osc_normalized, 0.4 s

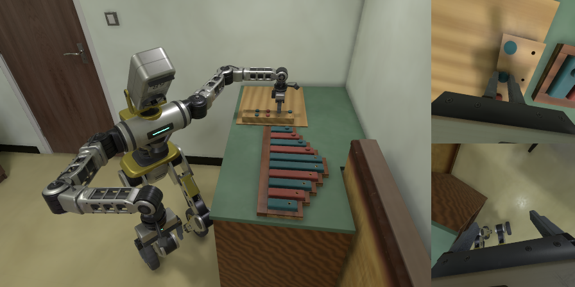R 502 -229 899, 0 0 -100, 0 -100 0, 110. L 121 703 841, 0 1 -100, 66 -75 -1, 21. Base. Camera 1030 -365 1652, -66 45 -60, 61 79 -7

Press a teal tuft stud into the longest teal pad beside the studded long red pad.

[0.000, 0.000, 0.000, 0.000, 0.000, 0.000, -1.00, 0.000, 0.001, 0.067, -0.006, -0.001, 0.000, 1.00, 0.000, 0.000, 0.000]
